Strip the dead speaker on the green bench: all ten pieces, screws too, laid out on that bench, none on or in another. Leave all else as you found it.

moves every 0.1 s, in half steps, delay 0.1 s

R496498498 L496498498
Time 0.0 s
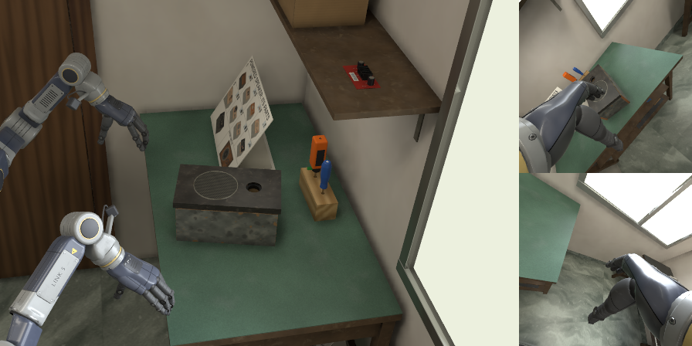C538 R451783494500600500599500487096t515488623i521606624m504606625r487607622l472604602e397761429 L420767615500600500401500513096t515512623i521394624m504394625r487393622l472396602e345772635

hold
Li501500500r500511501l500502501
Li502500500m501500500r500542494l502524507
R499500497 L499498497i502500500m502500500r502563467l506554496
Lr503551448l507561468
Ll505539455
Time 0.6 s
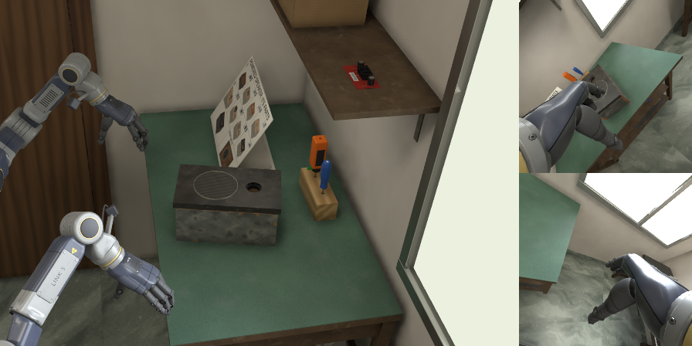C538 R451783494500600500599500487096t515488623i521606624m504606625r487607622l472604602e397761429 L420767615500600500401500513096t515512623i523395624m505394625r488437613l474423609e345772635

Ll501511465
Ll500499484
Lr500499495l500499494
hold
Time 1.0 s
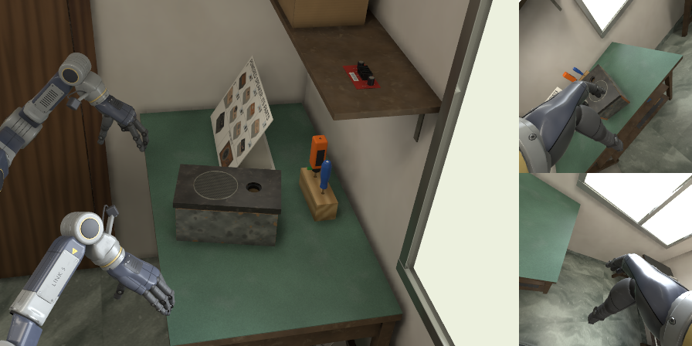C538 R451784494500600500599500487096t515488623i521606624m504606625r487607622l472604602e397761429 L420767615500600500401500513096t515512623i523394624m506394625r490461571l478461563e345772635

Ri501500500r500489501l500498501
Ri502500500m501500500r500458494l502476507
Ri502500500m502500500r502437467l506446496
Rm502500500r503449447l507439468
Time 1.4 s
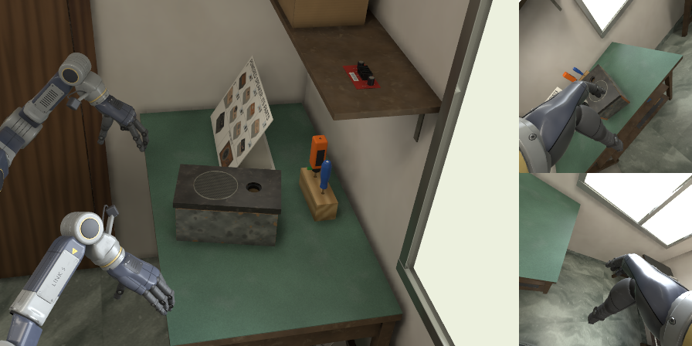C538 R451784494500600500599500487096t515488623i522605624m504606625r487590622l472598605e397761429 L420767615500600500401500513096t515512623i523394624m506394625r490460566l478461560e345772635

Rr502477457l505461455
Rl501489465
Rr500500496l500500486
Rr500500498l500502495
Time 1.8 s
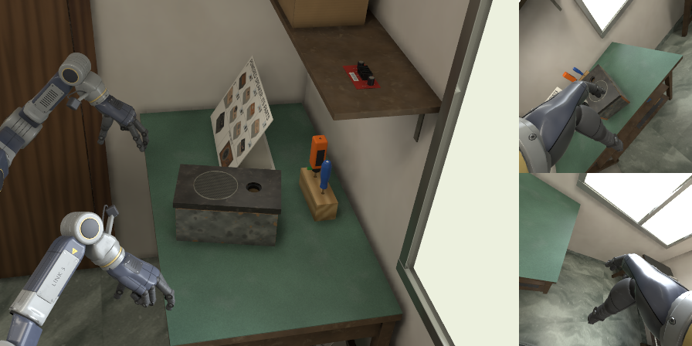C538 R451784494500600500599500487096t515488623i523606624m506606625r490540571l479538566e397761429 L420767615500600500401500513096t515512623i523394624m506394625r490460566l478461560e345772635

R496494498r500500498l500501497 L496494498
R496484498r500500498e500486500 L496484498e500486500
R496472498r500500498e500472500 L497472497e500474500
R497460497r500500498l501500499e500462500 L497460497e502462501
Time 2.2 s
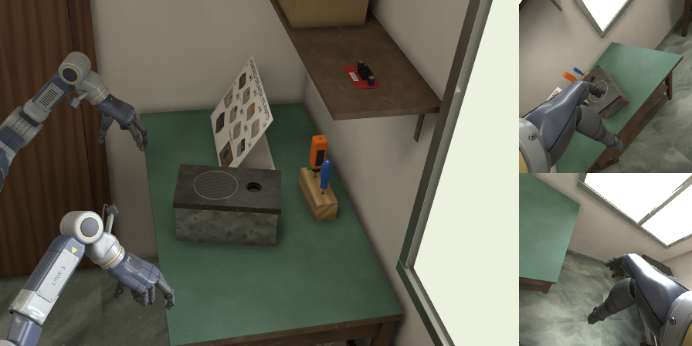C538 R451782494500600500599500487096t515488623i523606624m506606625r490540569l478539561e397760429 L420766615500600500401500513096t515512623i523394624m506394625r490460566l478461560e345771635

R497452497e501460503 L496450498e506456500
R499450497e501456503 L498450499e506454500
R498456499r500501499e501458503 L499456497e503458499
R498456499e501458503 L497456497e502458501
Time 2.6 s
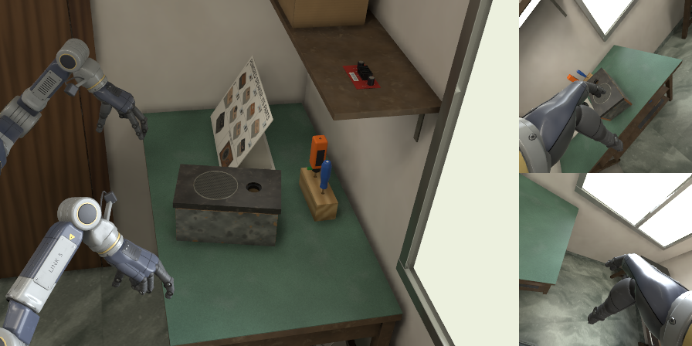C538 R451772494500600500599500487096t515488623i523606624m506606625r490540567l479539560e398750429 L420756615500600500401500513096t515512623i523394624m506394625r490460566l478461560e345762635

R496462498e500464500 L496462498e500464500
R496464498e500466500 L496462498e500464500
R496460498e500462500 L496460498e503462499
R498458499e500460500 L497458497e503460499
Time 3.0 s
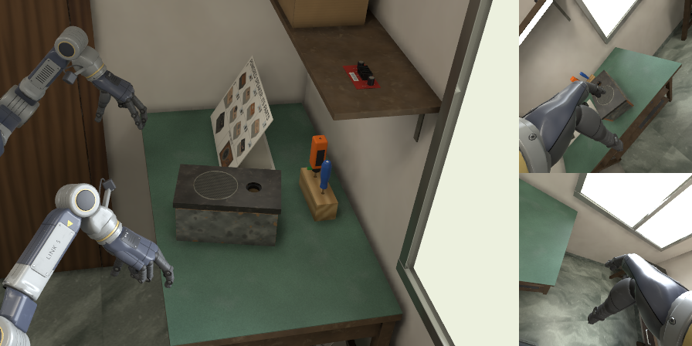C538 R451764494500600500599500487096t515488623i523606624m506606625r490540566l479539560e398742429 L420748615500600500401500513096t515512623i523394624m506394625r490460566l478461560e345753635

R499454497e500456500 L499454497e502456501
R497460497e500462500 L498460499e502460501
R497466497e500468500 L496464498e500466500
R496464498e500466500 L496462498e501464498
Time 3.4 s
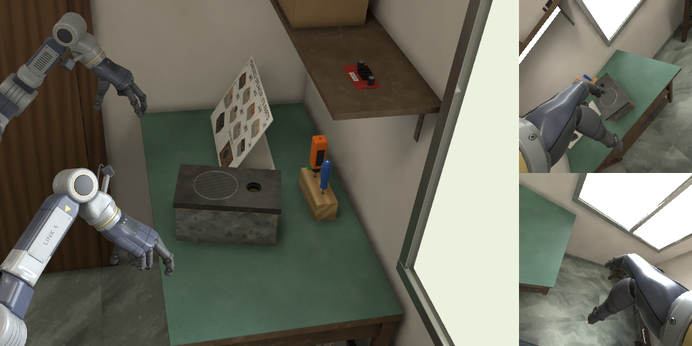C538 R451755494500600500599500487096t515488623i523606624m506606625r490540566l479539560e398733429 L420739615500600500401500513096t515512623i523394624m506394625r490460566l478461560e345744635

R496460498e500460500 L497460497e501462498
R496468498e498462499 L497468497e498466499
R497480497e500476500 L496480498e498480499
hold
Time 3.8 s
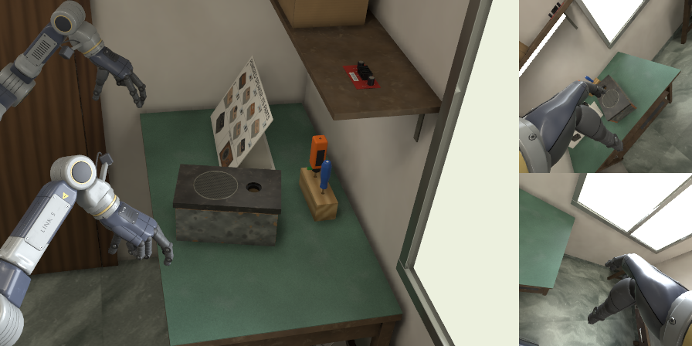C538 R451747494500600500599500487096t515488623i523606624m506606625r490540566l479539560e397725429 L420731615500600500401500513096t515512623i523394624m506394625r490460566l478461560e345736635

R498498499
hold
hold
hold
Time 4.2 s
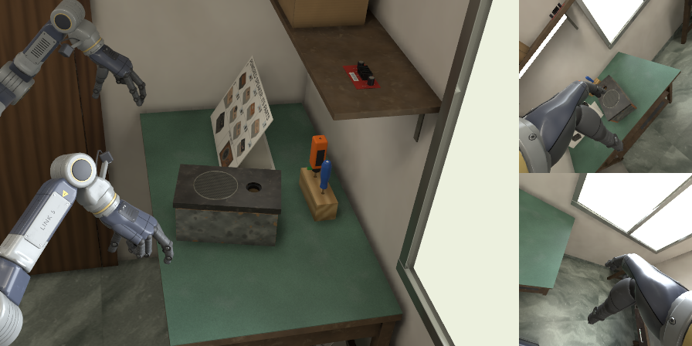C538 R451747494500600500599500487096t515488623i523606624m506606625r490540566l479539560e397724429 L420730615500600500401500513096t515512623i523394624m506394625r490460566l478461560e345736635

B501501501
B506504504
B514510509
B522517514
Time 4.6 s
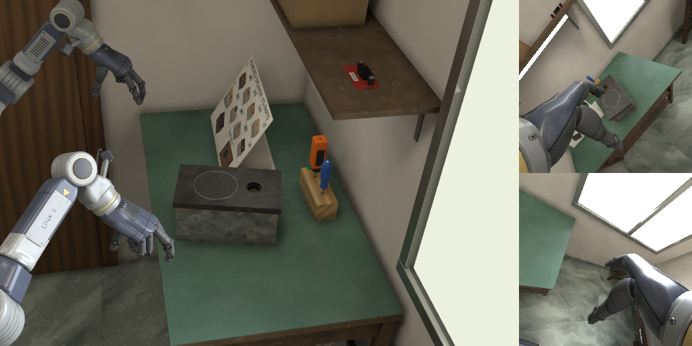C538 R452746495500600500599500488096t515488623i523606624m506606625r490540566l479539560e399724430 L420730617500600500401500512096t515512623i523394624m506394625r490460566l478461560e345735635

B530523520
B536528524
B542533528
B546536531
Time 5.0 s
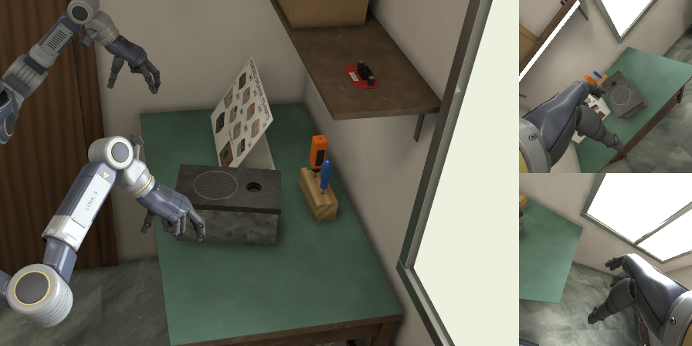C538 R469747513500600500600500494096t515488623i523606624m506606625r490540566l479539560e417724443 L429730632500600500400500506096t515512623i523394624m506394625r490460566l478461560e352735645

L496498500 B550539534
B552541535
B553542536
B553541536
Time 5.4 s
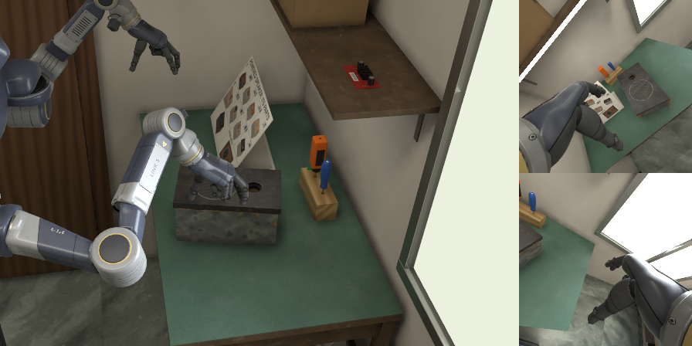C538 R492747544500600500600500504096t515488623i523606624m506606625r490540566l479539560e446724468 L440730658500600500400500496096t515512623i523394624m506394625r490460566l478461560e361735662

B551540535
B549538532
B545535530
B540531527
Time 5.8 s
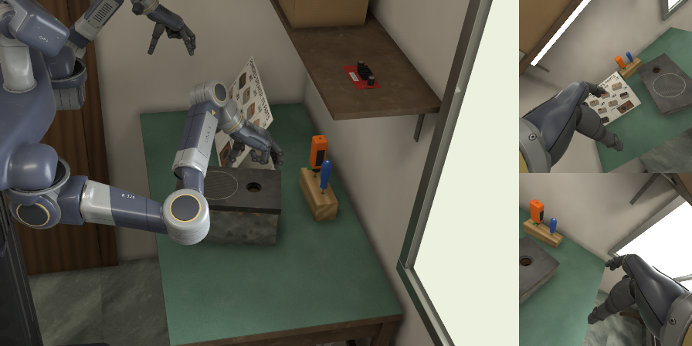C538 R511747577500600500599500515096t515488623i523606624m506606625r490540566l479539560e474724497 L448730686500600500401500485096t515512623i523394624m506394625r490460566l478461560e369735681

B534526523
B527521518
B519515513
B512509508
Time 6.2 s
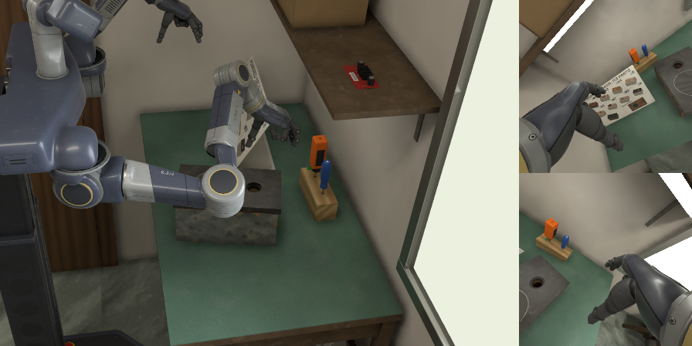C538 R522747599500600500598501521096t515488623i523606624m506606625r490540566l479539560e491724518 L452731703500600500402500479096t515512623i523394624m506394625r490460566l478461560e373735694

hold
hold
hold
hold
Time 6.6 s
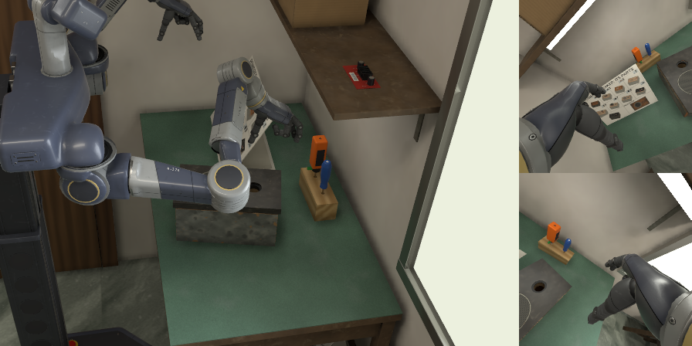C538 R523746601500600500598500522096t515488623i523606624m506606625r490540566l479539560e495724522 L451730704500600500402500478096t515512623i523394624m506394625r490460566l478461560e374735697

hold
R493516505504514504500t500502501i500497501m500498500 L510516493496492502500t500498501i501503501m500502500
R480534504510530507500t500510501i500487501m500490500 L517532475492484503500t500490501i501513501m500510500
R470548503515542511500t500511501i500485501m500488500 L528552458487474505500t500489501i500515501m500512500
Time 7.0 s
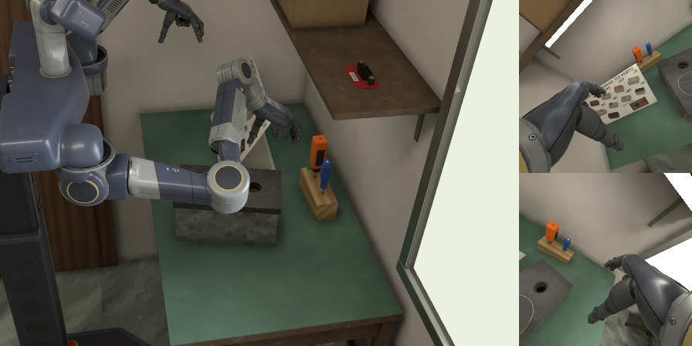C538 R521749602498600502599502515096t515489623i523604625m506605625r490540566l479539560e495725523 L453733704499600497403498474096t515511623i524396625m506395625r490460566l478461560e374736697

R465556503519550512500t500513501i501489500m500488500 L536568446482466505500t500487501i500511500m500512500
R462562506519554512500t500506501i501500500m500497500e495540523 L543580439478460507500t500494501i499500500m500503500l500500499e524532498
R463562507517554513500t501524500i500491501m500489500r500500498l500500498e496518519 L546586436476458508500t501476500i499509501m500511500r500500498l501500498
R462562509517554513500t500502500i500499500m500498500r500500499l500499500e500500506 L546588436476458508500t500496500i500502500m500503500r500500499l500500499
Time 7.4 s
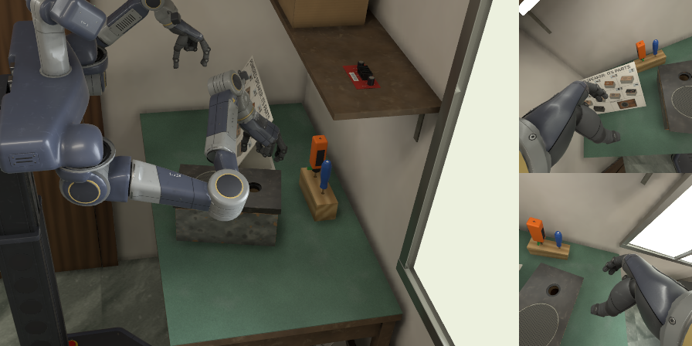C538 R514762604492598517597511478075t515503625i524592626m506593625r490540566l479539560e494734527 L462748692497598482414489451074t515497625i523408626m506407625r490460566l478461560e378742697

R462562506520554513500t501517499i499490500m500490499r500500498l500500499e501492501 L546590436478458507500t501481499i500511500m500511499r500500498l500499498
R461562504520556511500t499491499i500503499m500502500r500500501l500500501e500496506 L546588436477456504500t499510499i501497499m500498500r500500501l500500501
R461562504521556506500e496520510 L544586435477456501500
R458562507523554502500e491546516 L544588435476456497500
